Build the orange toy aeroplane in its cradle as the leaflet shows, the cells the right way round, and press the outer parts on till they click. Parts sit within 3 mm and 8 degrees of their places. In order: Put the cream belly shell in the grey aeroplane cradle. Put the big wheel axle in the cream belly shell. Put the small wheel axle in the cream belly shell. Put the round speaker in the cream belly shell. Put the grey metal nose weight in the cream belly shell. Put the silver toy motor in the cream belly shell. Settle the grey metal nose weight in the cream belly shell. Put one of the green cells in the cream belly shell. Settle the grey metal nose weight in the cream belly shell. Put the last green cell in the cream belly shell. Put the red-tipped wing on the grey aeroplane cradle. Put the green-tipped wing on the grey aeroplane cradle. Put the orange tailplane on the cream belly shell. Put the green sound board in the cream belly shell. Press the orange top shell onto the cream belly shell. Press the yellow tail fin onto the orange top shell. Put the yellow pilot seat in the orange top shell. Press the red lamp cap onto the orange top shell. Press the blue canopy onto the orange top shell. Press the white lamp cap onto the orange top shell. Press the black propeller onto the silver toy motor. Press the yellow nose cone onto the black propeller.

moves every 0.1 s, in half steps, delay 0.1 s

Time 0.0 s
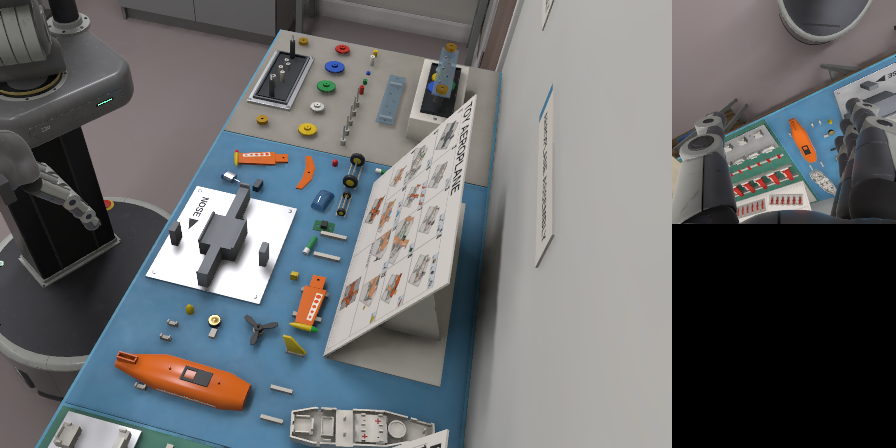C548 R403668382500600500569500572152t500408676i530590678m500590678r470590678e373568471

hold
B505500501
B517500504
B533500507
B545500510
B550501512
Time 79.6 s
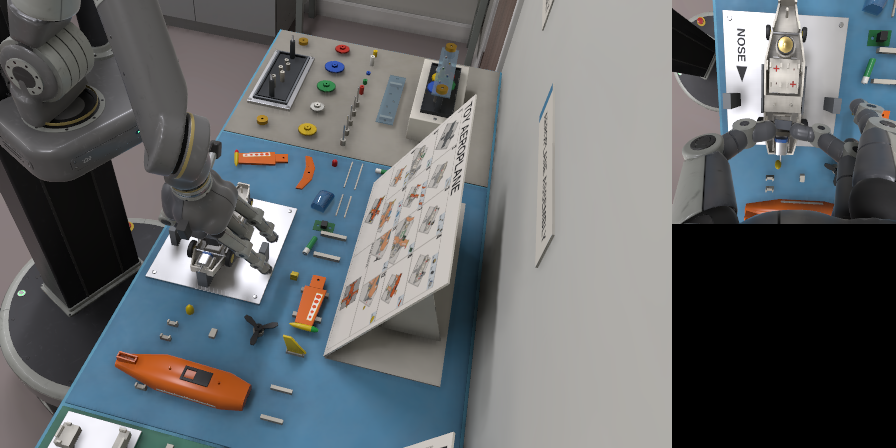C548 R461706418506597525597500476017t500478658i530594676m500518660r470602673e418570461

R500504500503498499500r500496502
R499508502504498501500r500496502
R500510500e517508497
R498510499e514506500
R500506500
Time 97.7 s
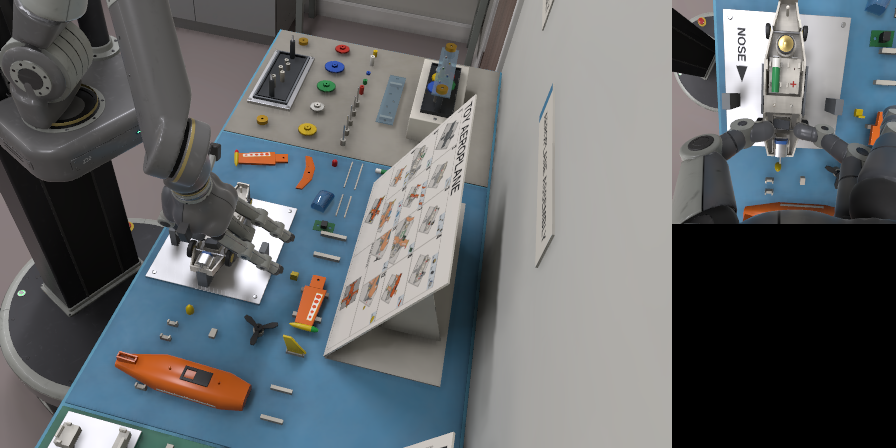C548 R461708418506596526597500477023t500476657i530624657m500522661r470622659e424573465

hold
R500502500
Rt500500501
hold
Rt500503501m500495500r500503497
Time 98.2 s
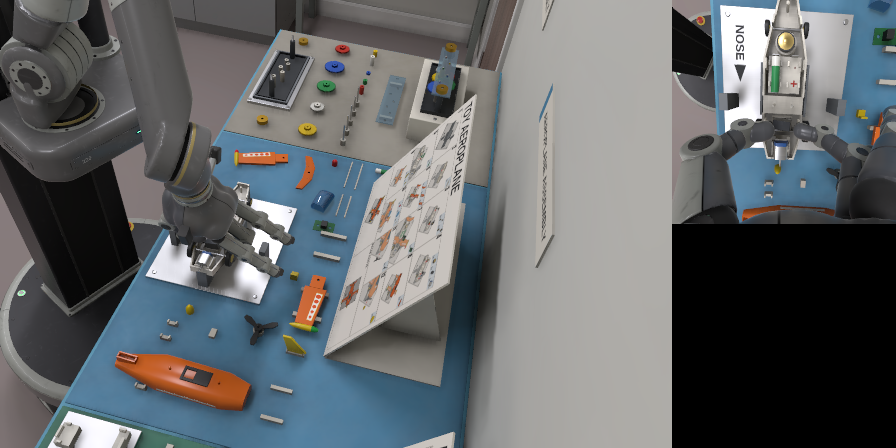C548 R461709418506597525597500477023t500476657i530624657m500522661r470622659e425573464

Rt500504501
Rm500494499
R500502500t500504500m500494499r500503497
Rm500499499
Rt500503500
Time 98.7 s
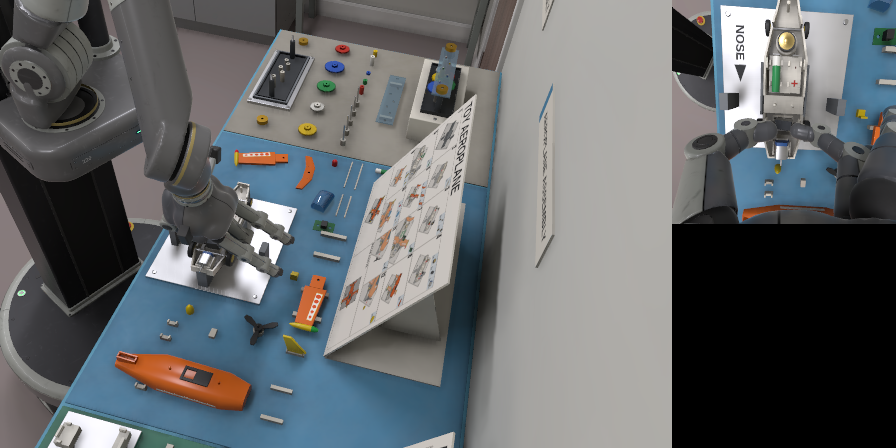C548 R461709418506597525597500477015t500480658i530624657m500518661r470621660e425573464

R499502502500502500500t500503500
Rt500503501
Rt500503501
Rt500503501m500499500
Rt500503501
Rt500503501
hold
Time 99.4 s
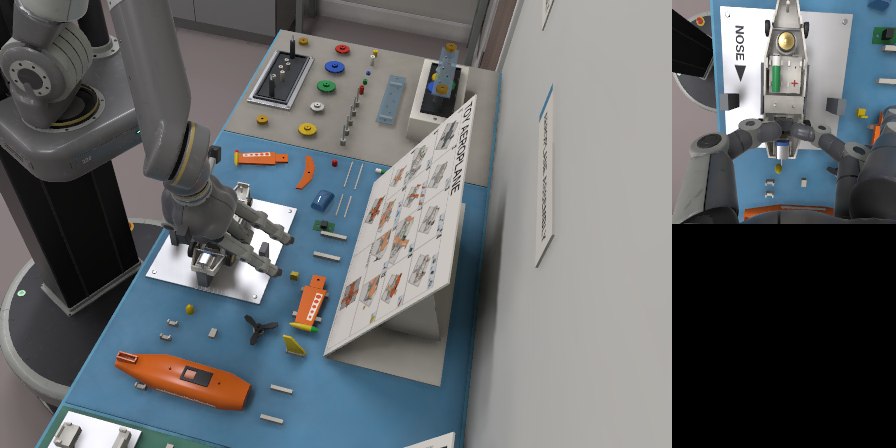C548 R461708418506597525597500476010t500485657i530624657m500519661r470621660e425573465

Rt500503500
hold
Rt500502501
Rt500502501
Rt500502501
Rt500502501
Rt500502501
Rt500498500i500499501m500496498r500503497
Rt500499500i500494505m500493497r500500499
Rt500501499i500493506m500491496r500496504
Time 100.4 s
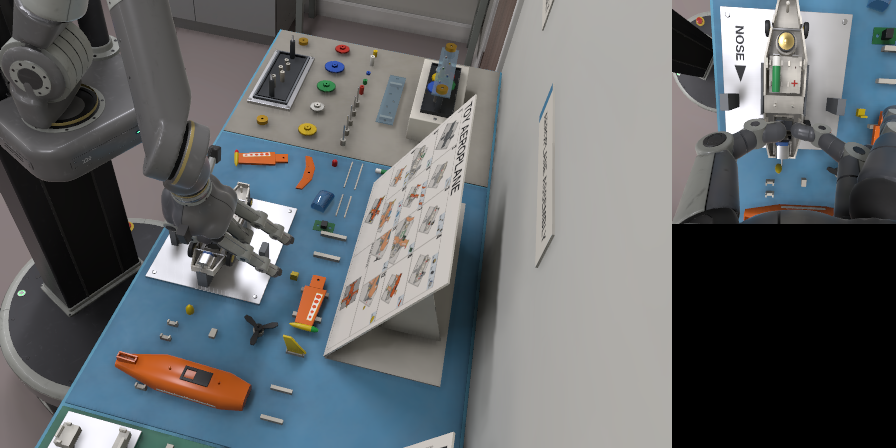C548 R461708419506597525597500476005t500489656i530623658m500518660r470620661e425573465

Ri500492506m500492496r500493505
Ri500492506r500493505
Rt500502500i500492506m500494498r500492505
Ri500492505r500492505
Ri500492505r500492505
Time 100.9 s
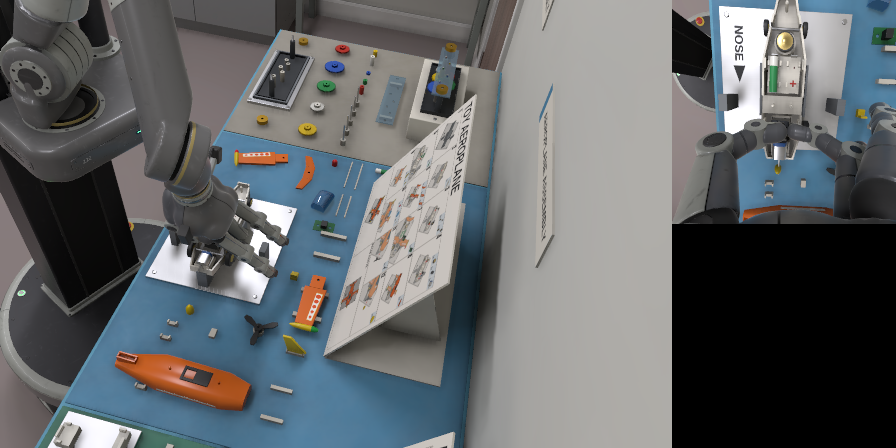C548 R461709419506597525597500476000t500492656i530611667m500514659r470609669e425573465

R496502499t500502500i500492505r500492505
R494502501i500492505m500494497r500493504
R494502501i500492505
Ri500492504
R494504501r500497501
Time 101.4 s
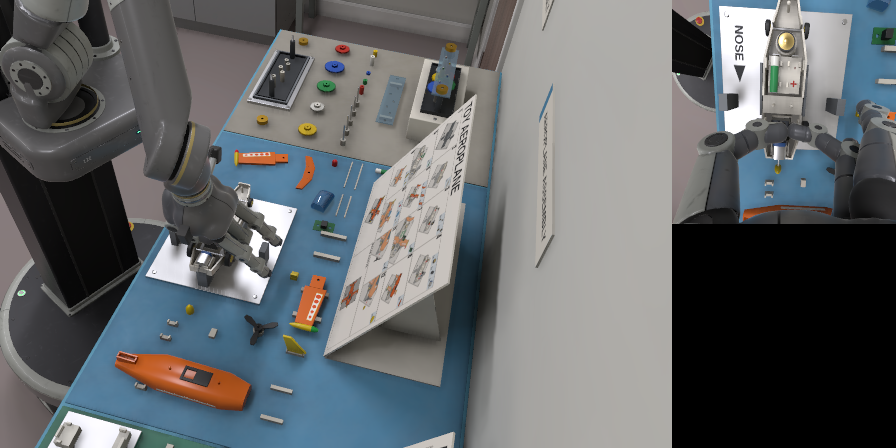C548 R461709418506597525597500476000t500493656i530600674m500514659r470600674e425573465

hold
R497504501i500497501r500497501
Rr500497501
Rm500493497
hold
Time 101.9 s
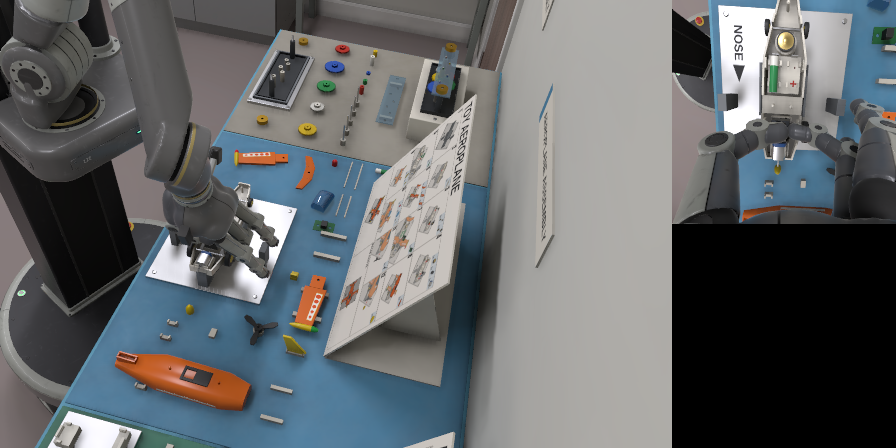C548 R461709418506597525597500476000t500493655i530595676m500514659r470596676e425573464

hold
Rt500499500i500503499m500494497r500502499
Rt500495501i500514493m500497499r500514493
Rt500490502i500523486m500501500r500517491
Rt500488502i500522486m500503501r500522487
Rt500489503i500516489m500503501r500516489
R497502501t500491503i500511492r500513489
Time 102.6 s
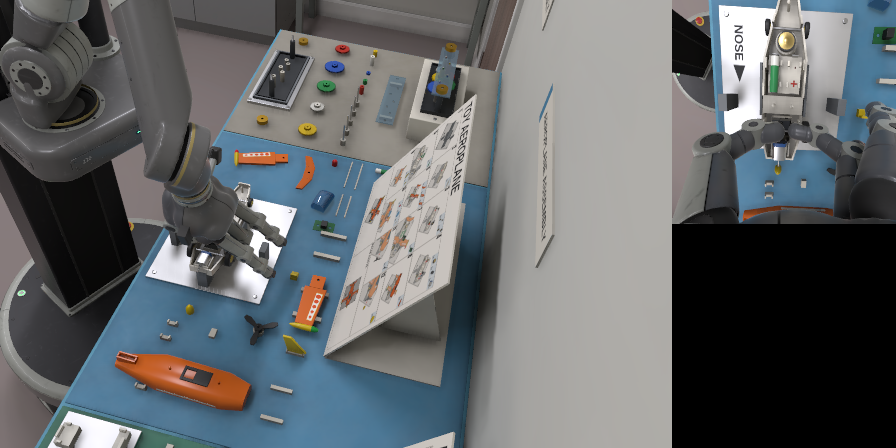C548 R461709419506597525597500476008t500485656i530616664m500516660r470614665e425573464

Rt500492502i500506495
Rt500493503
Rr500505496
Rr500505496
R500500500t500496504
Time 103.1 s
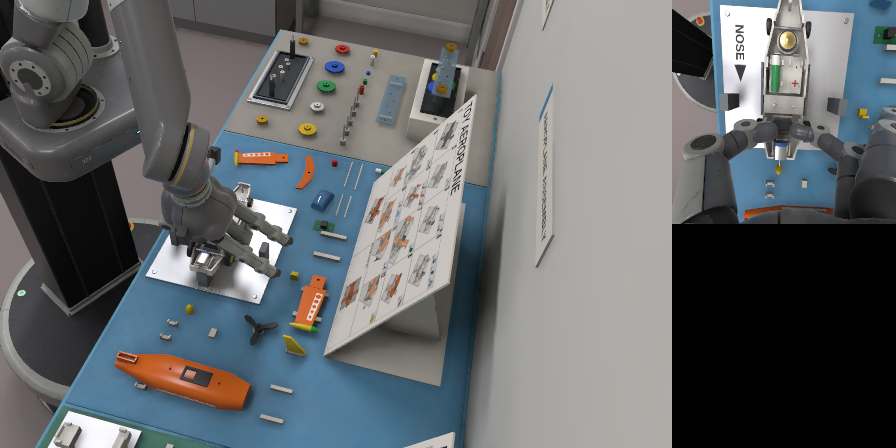C548 R461709418506597525597500476015t500480656i530623658m500517660r470620661e425573464

R500496500r500503497e503498507
R499492502t500498503
R501486503t500499502
R500484500t500503499
R500486500t500504498
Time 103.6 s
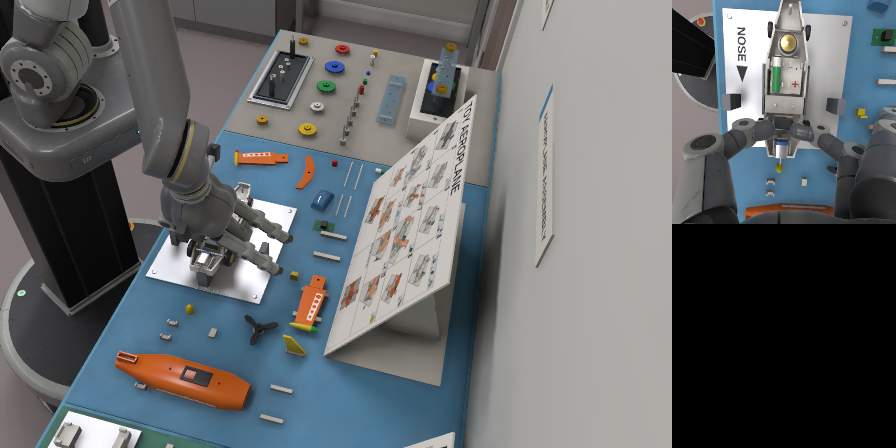C548 R460707419506597525597500476018t500477660i530623658m500517660r470624657e424572466

hold
R501498498
hold
R500500500
hold
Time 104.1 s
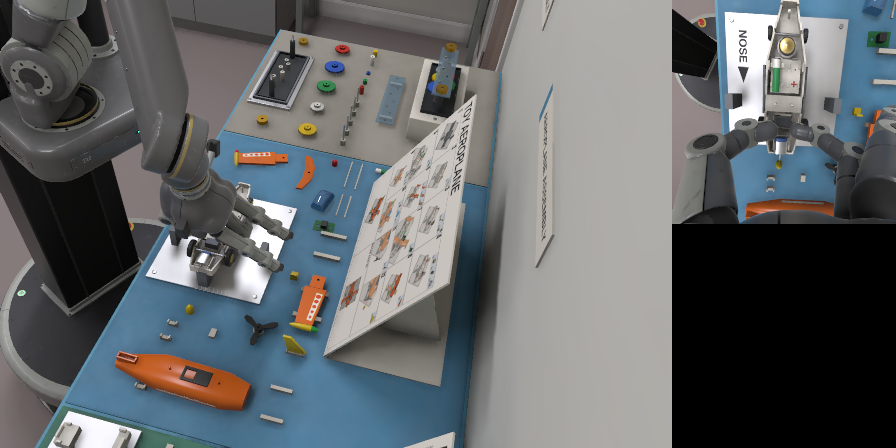C548 R461705419506597525597500476014t500480658i530623658m500517660r470624657e423572466

R502498508497500501500t500492500m500509500
R507494522t500484500m500516500
R519492548494500501500
R533492577492498502500
R544494601491498503500
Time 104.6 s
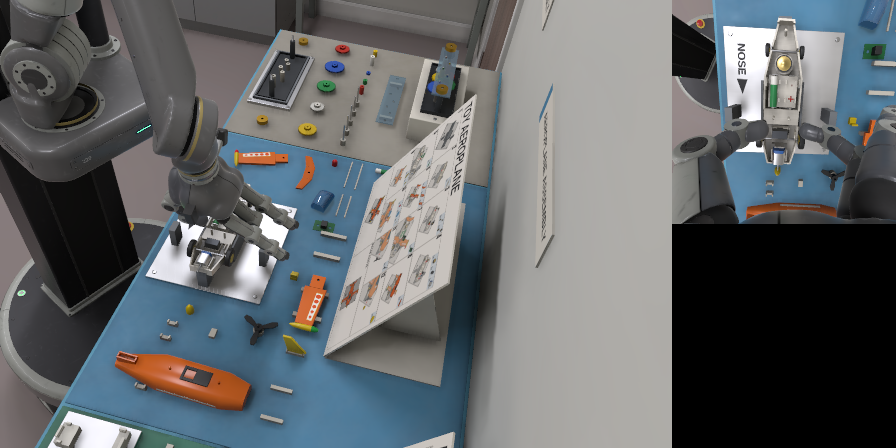C548 R464704426506597522597500476041t500467658i530623658m500531660r470624657e419570469

R554496612489500502500
R560498616486500503500t500499500
R565498616484500502500
R570500613484500502500e514506552
R573502607485498505500
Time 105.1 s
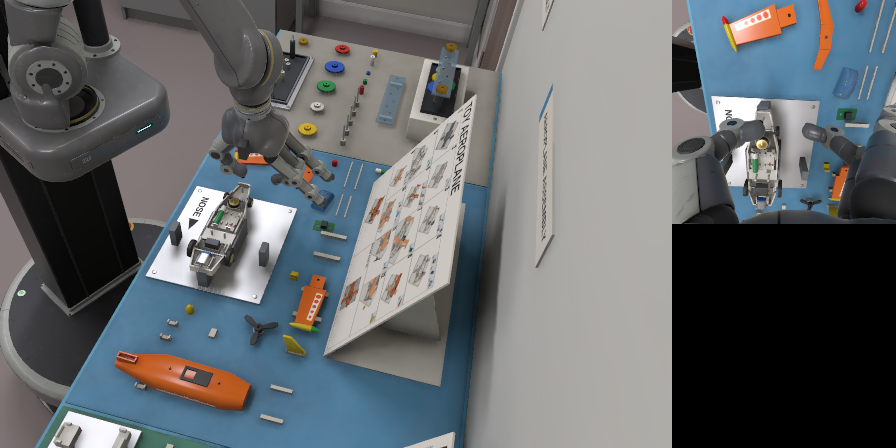C548 R482703460502600508597500477046t500464658i530623658m500533660r470624657e413568483

R579504606485498505500
R584506602483500503500
R590506597484500502500
R597508590484498502500e561552585
R606512576483498503500
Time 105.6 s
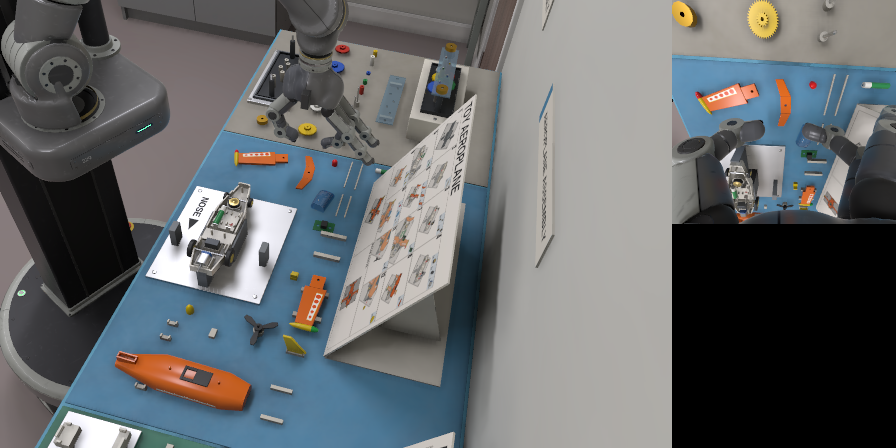C548 R506705487497600491597501477046t500464658i530623658m500533660r470624657e428578504

R612514566483500503500
R616520542484500502500
R618524513486498500500
R602528483488498500500
R571532453493500500500
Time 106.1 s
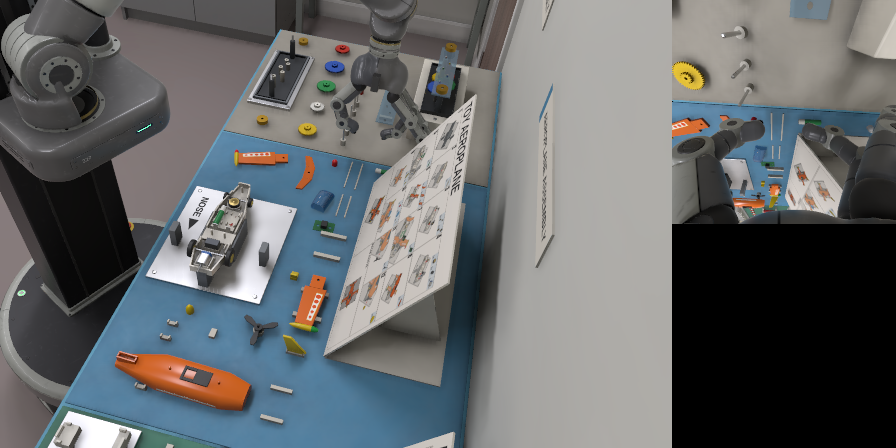C548 R534710496494597477598501478046t500464658i530623658m500533660r470625657e447597517

R539526444496500499500
R513516454
R501508472
hold
hold
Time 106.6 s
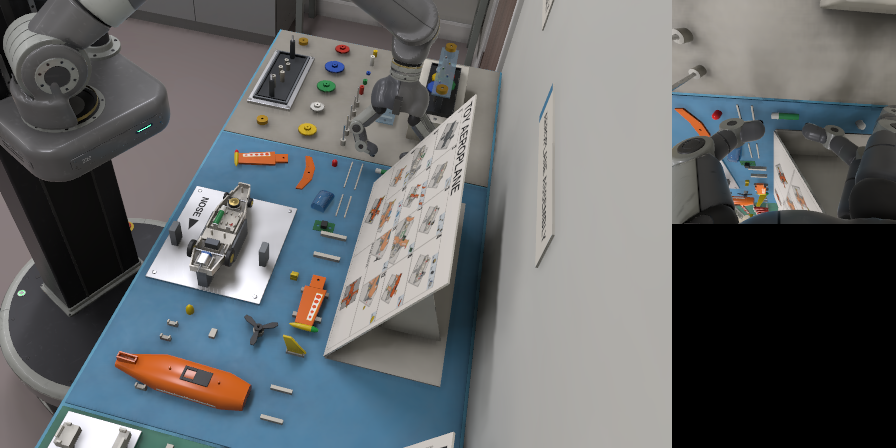C548 R541715486494597475597501478046t500464658i530623658m500533660r470625657e457606514

hold
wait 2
R499500497
R501500496
hold
hold
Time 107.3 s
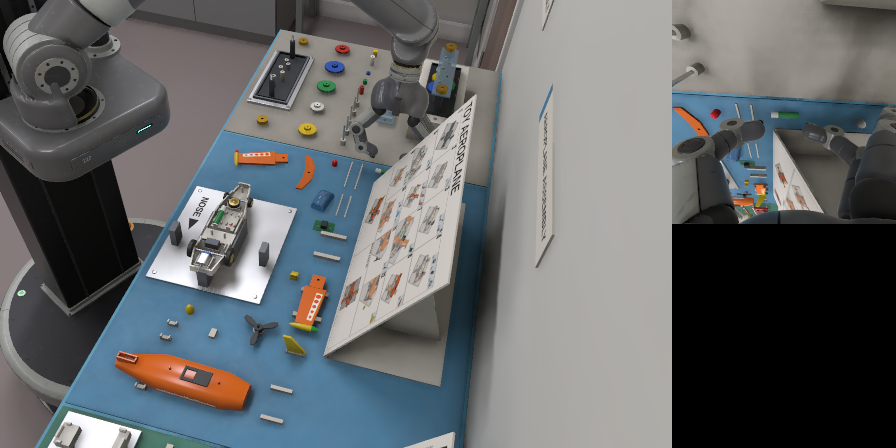C548 R541715485494597475597500478046t500464658i530623658m500533660r470625657e457606514

hold
R499512497500498500500
R499524494500496500500
R498528492e506512506
R500524493
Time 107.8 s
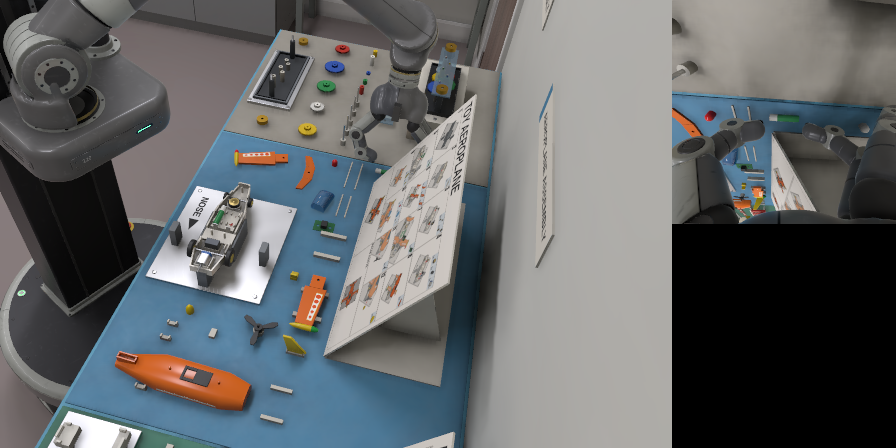C548 R541719485494597474598501479046t500464658i530623658m500533660r470625657e458607514

R499518494
R499512497
R498506499
hold
hold
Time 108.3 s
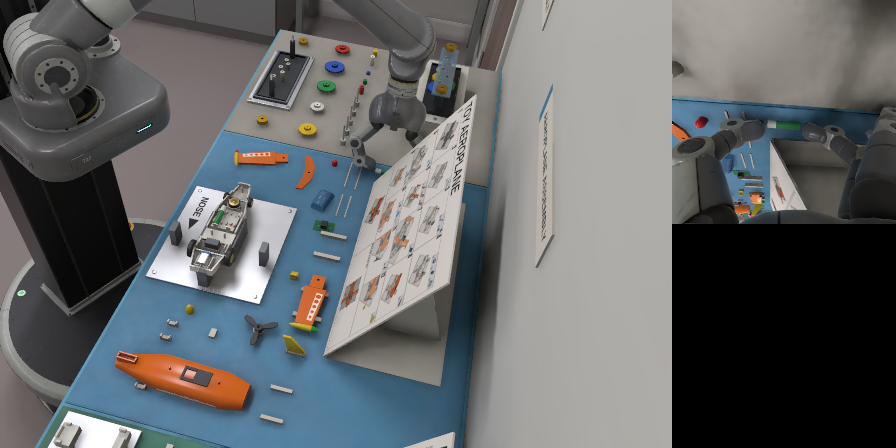C548 R541723484494597474598500480046t500464658i530623658m500533660r470625657e459609514

Rt500503500m500496500
R500500500m500495500
Rt500503500m500495500
Rt500506500m500495500
Rm500495500
Rt500502500m500499500
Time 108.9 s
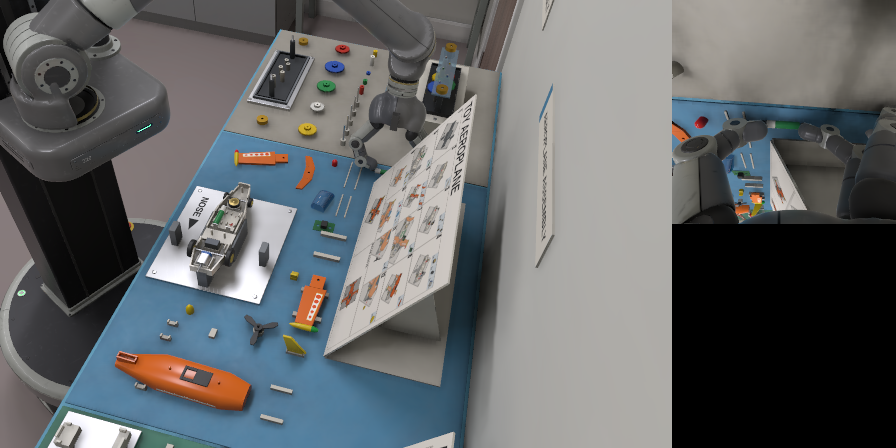C548 R541723484494597474598500479036t500468658i530623658m500528660r470625657e459609514

Ri500500499m500497498r500499501
Rt500502498i500497502m500495497r500493506
R500498500i500494505m500495498
R500490500t500504498i500493505m500494498r500492506
R497476501502498501500i500493506r500492506
R487454506503488507500i500494504r500492506
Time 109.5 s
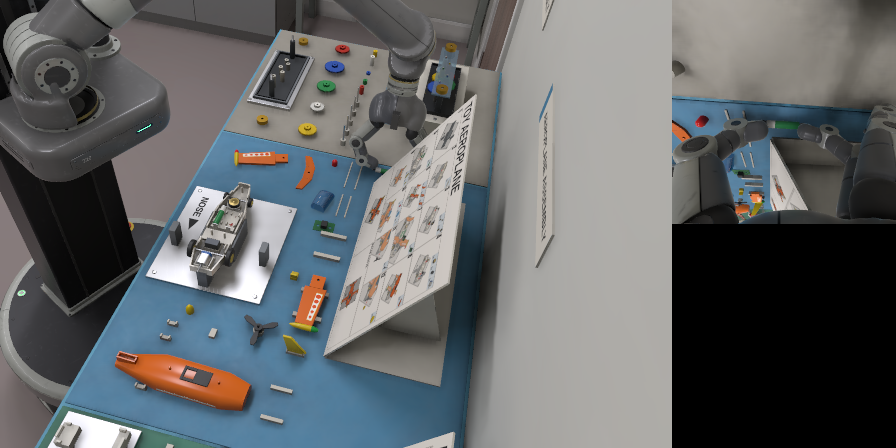C548 R541721484495597475598500480035t500468658i530614666m500527660r470617663e458607514

R473434509506478513500i500497502r500492505
R442436508513464520500r500492505
R413448498518454524500i500494504r500492505
R396464480521448526500i500495503r500492505
R392476461525444528500r500492505
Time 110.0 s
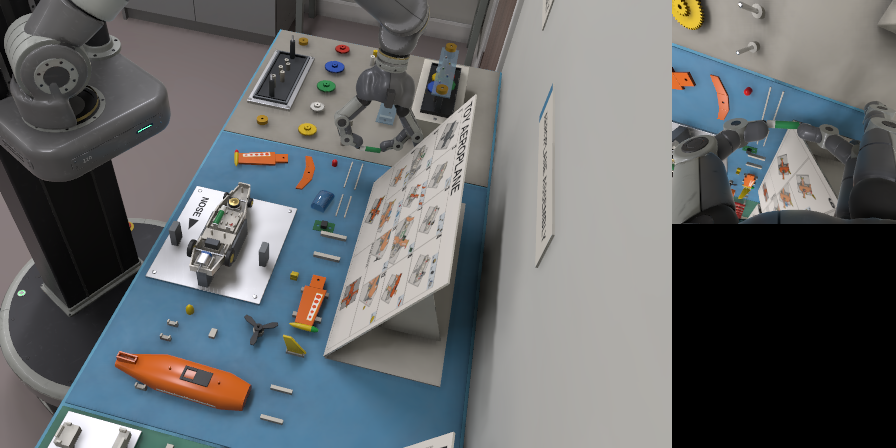C548 R529707485488597481599513507035t500468658i530609670m500527660r470606670e450594507

R397488445526444529500e468456439
R401492433529444526500i500497501r500496502e474466440
R404496428530444524500
R408498421531446522500i500496502
R412500416533448519500i500495502r500498500
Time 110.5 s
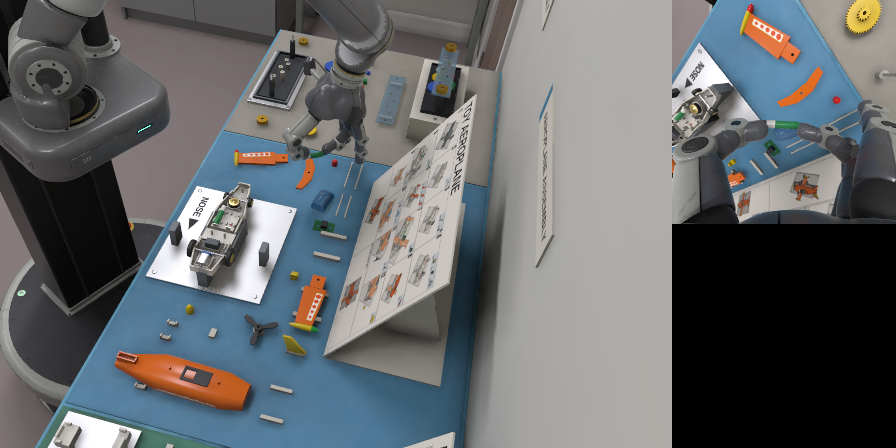C548 R500703470472596495575525561035t500468658i530602673m500527660r470598675e440581490

R415502411534450517500
R416504405531454515500i500496502r500498501
R421506405530460512500i500496502e498500451
R430506416525468509500
R444508428517476506500
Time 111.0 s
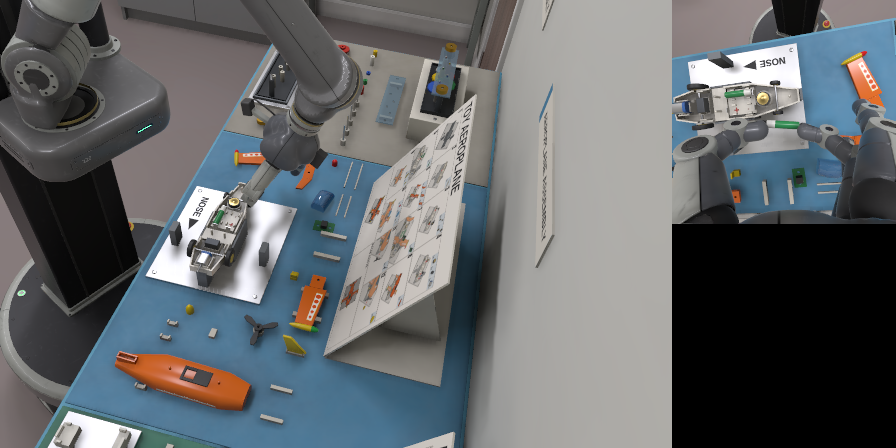C548 R477704447459591508536508593035t500468658i530597676m500527660r470596676e437578474

R462508449510486507500
R476510470505494503500
R490506486
hold
hold
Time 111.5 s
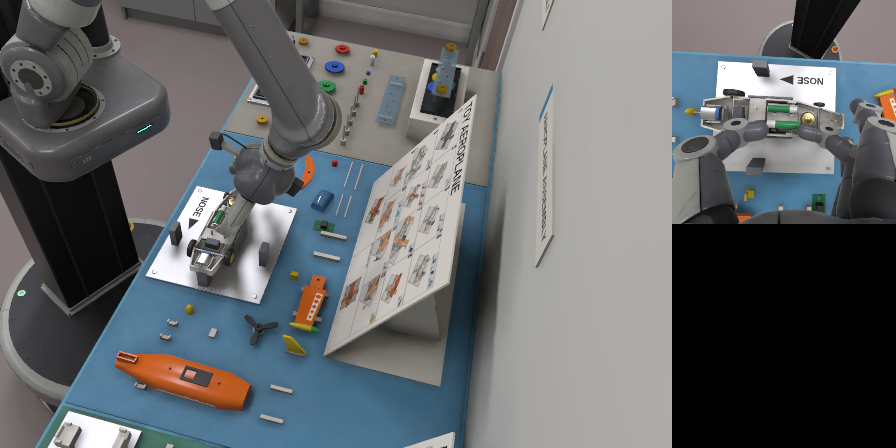C548 R467706435454588512524499597035t500468658i530594677m500527660r470595676e437579467

hold
hold
R503504499508500498500
R505510496515500495500
R503512495511500498500
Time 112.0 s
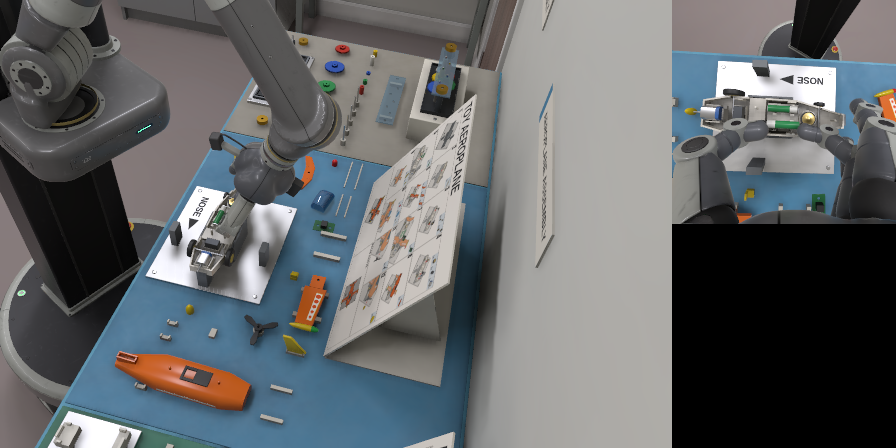C548 R468706434455588515523496597035t500468658i530594677m500527660r470595676e438580465

R500510500
R498504499
R499502494
R499502494497502501500
R500504500493502500500
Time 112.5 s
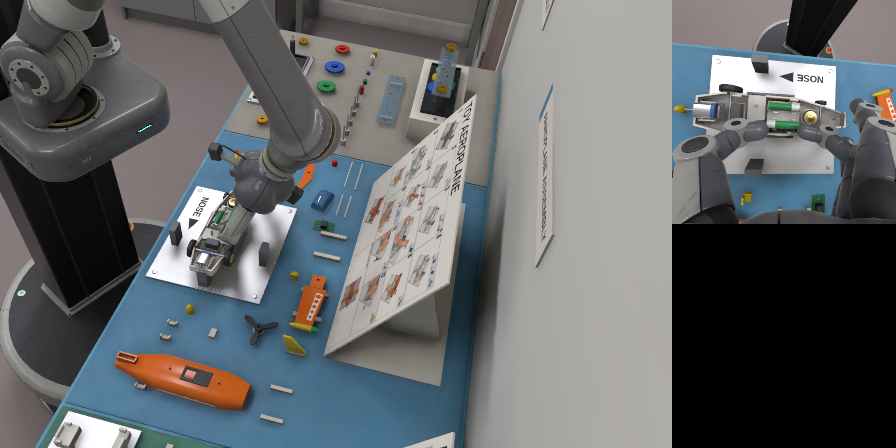C548 R468708434456588517523492597035t500469658i530594677m500527660r470595676e439581464

R500506500492500502500
R499504502492498502500
R501504503494498501500
R501502503497500501500
hold
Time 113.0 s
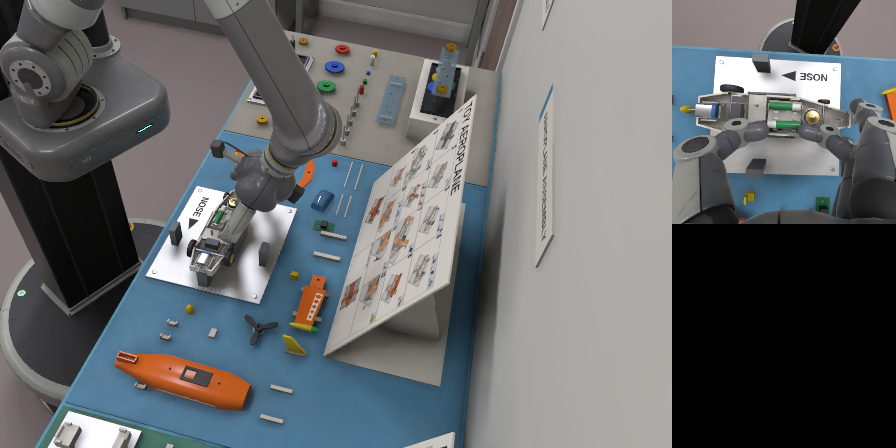C548 R468709434455588512523499597035t500469657i530594677m500528660r470595676e439581466

hold
R501500503500500500500t500503499m500495498
Rt500501500m500498500
Rt500499500m500501500
Rt500498500m500502500
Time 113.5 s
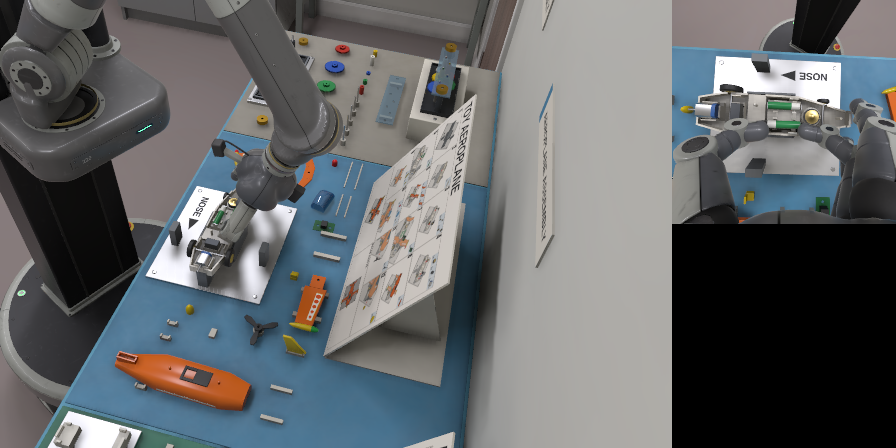C548 R468709434454588511524500597035t500469657i530594677m500528660r470595676e439581466

Rt500496500m500504500
Rt500497500m500504500
Ri500507497m500504500r500507497
Ri500517491m500502500r500517491
Ri500517491r500521487
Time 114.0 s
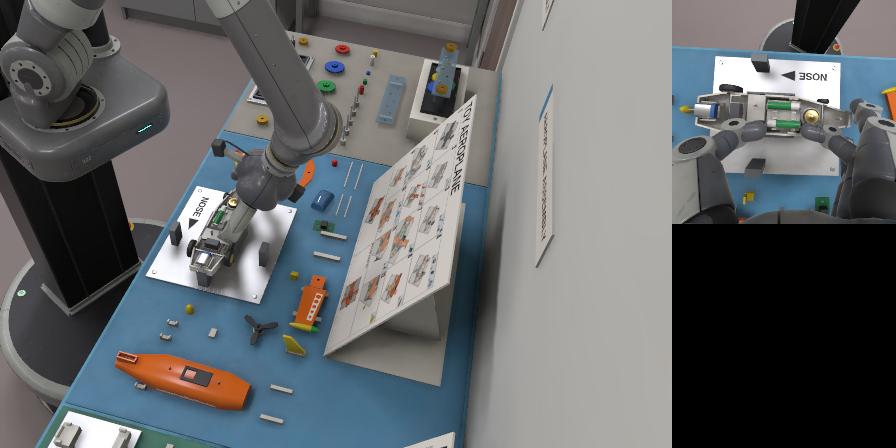C548 R468709434454588511524500597043t500466657i530598675m500532660r470598675e439581466

Ri500516490r500518488
Ri500512491r500513489
Rr500509492
R498498499i500508493r500505495
R498488499i500507494r500505496
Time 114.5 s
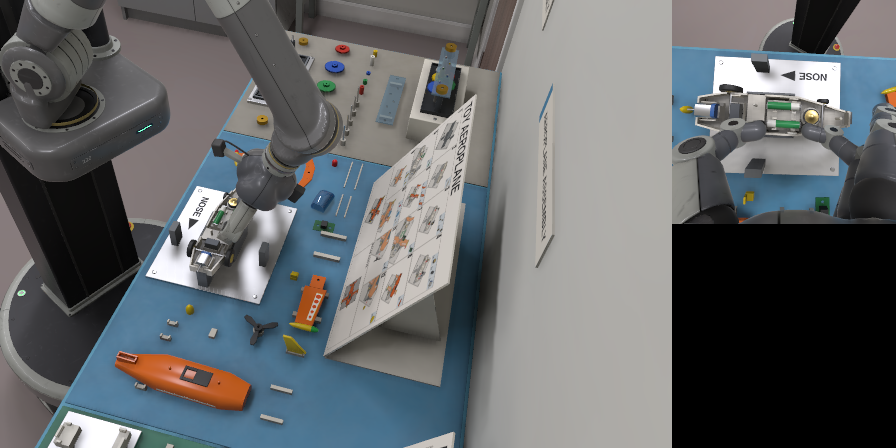C548 R468709434454588511524500597044t500466657i530618663m500532660r470619662e439581466

R499476504r500508493
R503474521501498496500r500505496
R507482545499494490500r500504497
R511488579499488483500
R514494607501484477500
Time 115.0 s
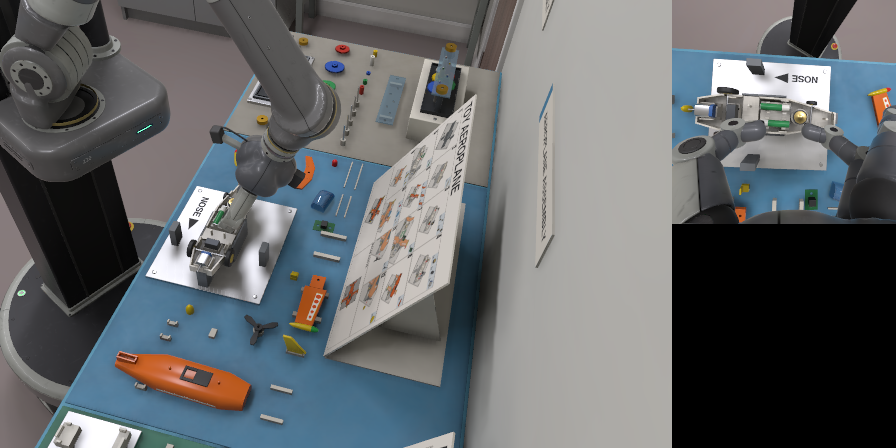C548 R469704441459591510521499598044t500466657i530625657m500532660r470625657e430575471

R514500621500480471500
R514506624497478467500
R516514625497478467500
R516522622498478470500
R513532604498482475500
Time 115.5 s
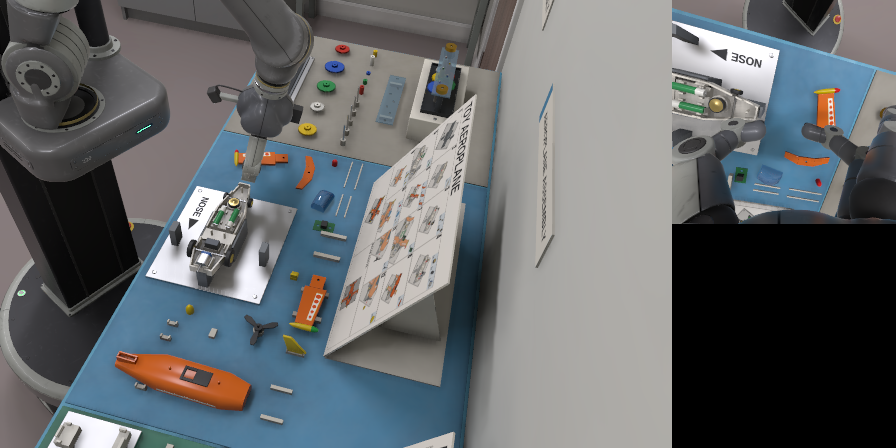C548 R473706471482598502502498600044t500466657i530625657m500532660r470624658e416569478

R509538582499486480500e500500529
R506536549500492488500
R503530521502496494500
R499518504
hold
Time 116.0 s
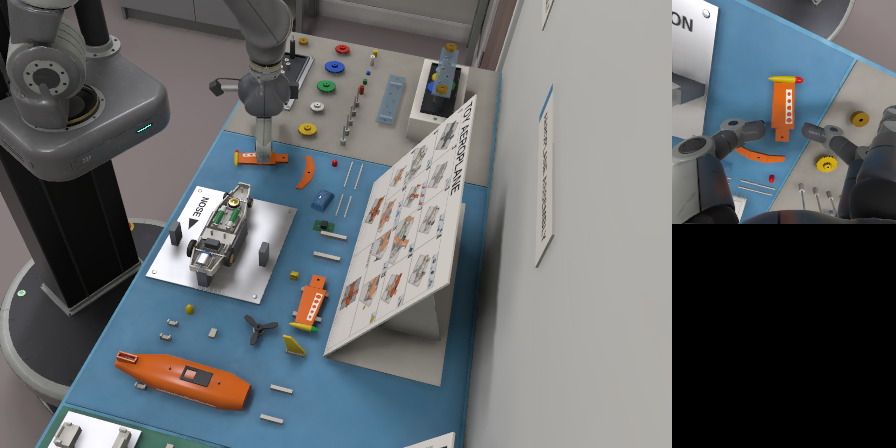C548 R476715490496600499491501600044t500466657i530625657m500532660r470624658e417569484

hold
hold
R501514498
R501528498
R501530498
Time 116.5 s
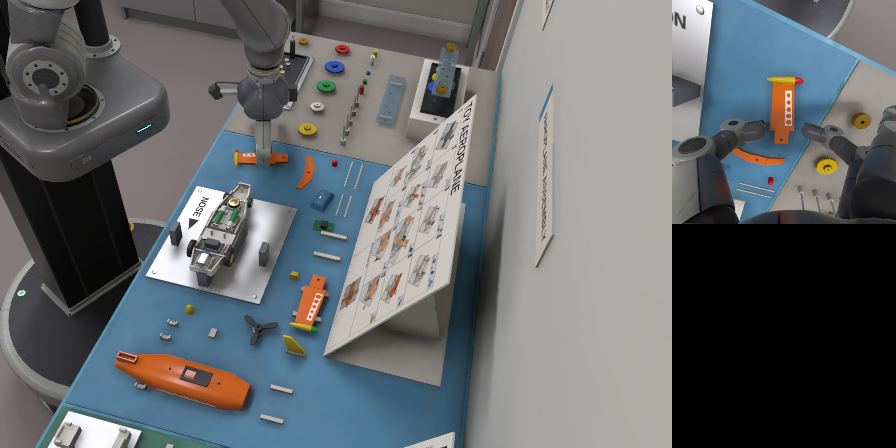C548 R476717490497600500491500600044t500466657i530625657m500532660r470624658e418569484

R500526500
R497520501
R500512500
R500506500
hold
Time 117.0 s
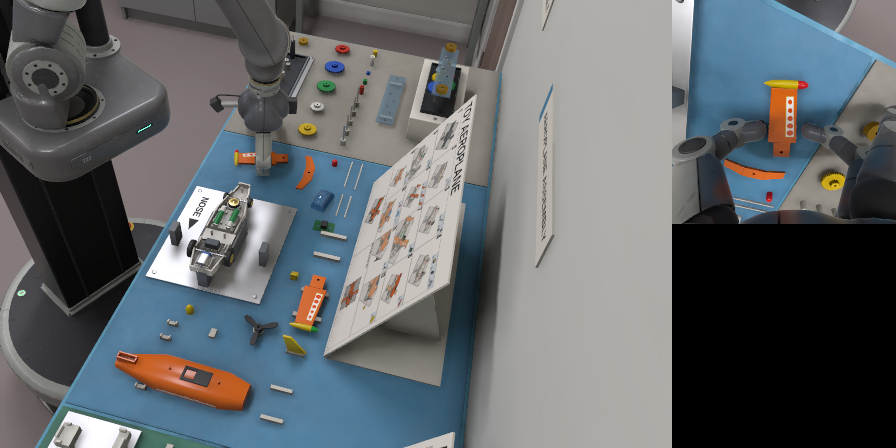C548 R476723490497600500491500600044t500466657i530625657m500532660r470624658e424572485

hold
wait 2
Rt500505501m500495500
Rt500506501
Rm500495500
Rt500504500m500495500
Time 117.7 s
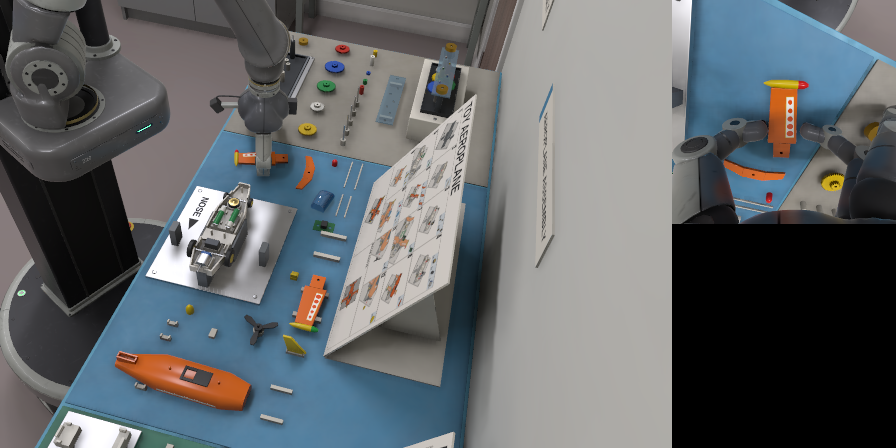C548 R476723490497600500491500600036t500469658i530625657m500529660r470624658e424572485

Rt500503500m500495500
Rt500503500m500495500
Rt500498499m500499499
Rt500501498i500498502m500495497r500499500
R500498500i500496504r500497502
R500490500t500503499i500495504m500495499r500497503
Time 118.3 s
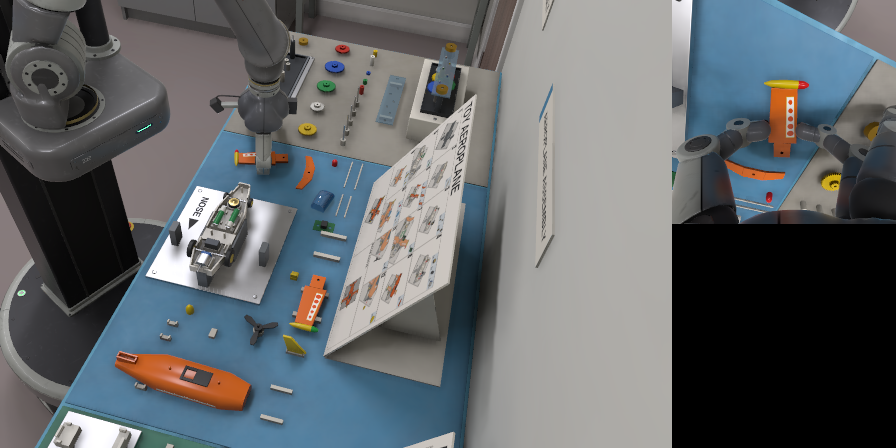C548 R476723490497600500491500600030t500471658i530624657m500524659r470622660e424572485

R501478498498504499500t500504499i500495504m500494499r500499501
R500460493498520499500i500496504m500494498r500500499
R500448486500540500500t500505498i500493505m500492497r500499501
R500446467498562499500t500506498m500491496r500498502
R498452451498580499500i500496503m500490496r500499501
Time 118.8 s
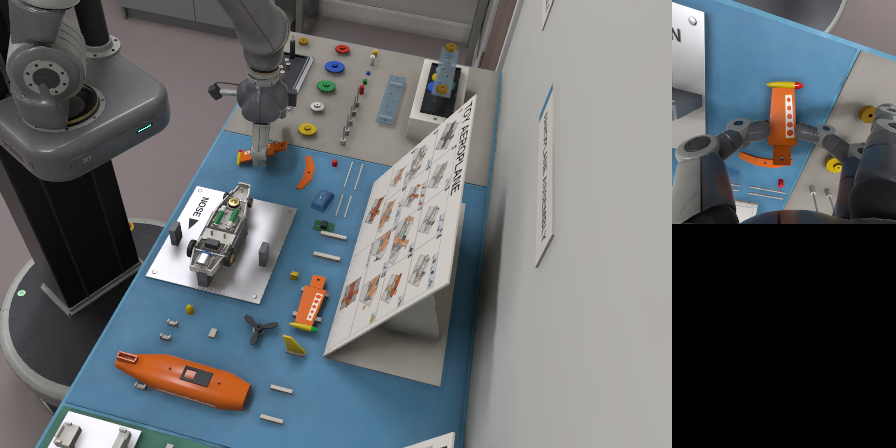C548 R476715488498600500507501600029t500471658i530618663m500524660r470615665e416569484

R498462444498586499500t500507497m500489495r500499501
R499470442497586501500t500508497i500504497m500488495r500498501
R499478442497588501500i500502498r500497502
R499482442497588501500t500509496i500501499m500487494r500497502
R499484442498588499500i500501499m500486494r500494504
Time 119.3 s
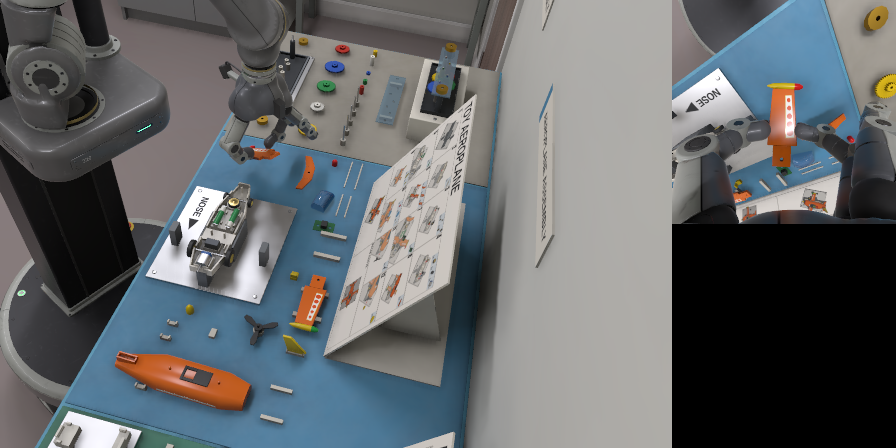C548 R476705473498600500577501563029t500471658i530609669m500523660r470613667e407566480

R499488442498588499500
R499490442498588499500t500510496i500502499m500485493r500494504
R499492442498588499500r500495503
R498494444498586499500
R499496442498586499500e512504503
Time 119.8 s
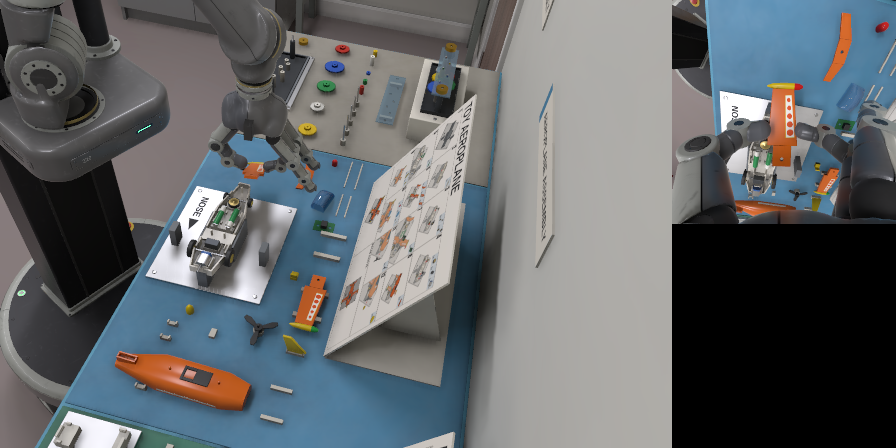C548 R476702457499600500598501483029t500472659i530607671m500523661r470606671e406566477

R501496441500588500500t500510495r500497501
R501498441500588500500
R498500437498586499500r500497501
R498502437498586499500r500495502
R499506432498586499500
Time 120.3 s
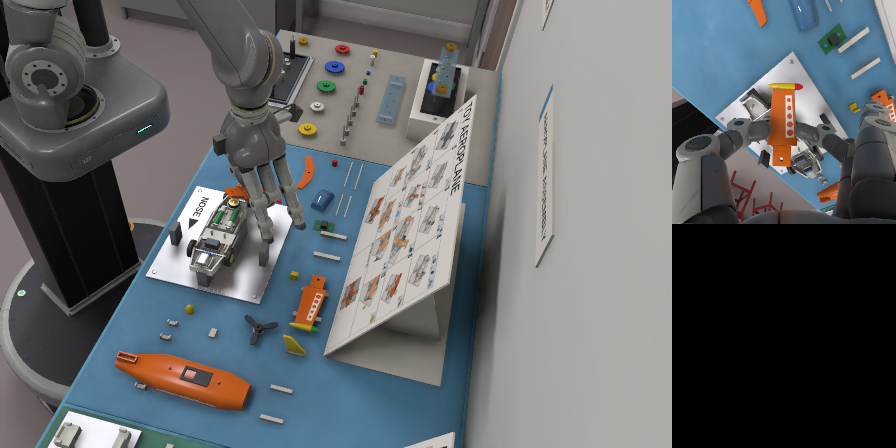C548 R476701441499600500552501415029t500472659i530608670m500523661r470601674e411567477

R500510431498582499500i500499500r500495502
R499514440498570499500
R498516451498554499500
R499518466498534499500
R500516481498516499500
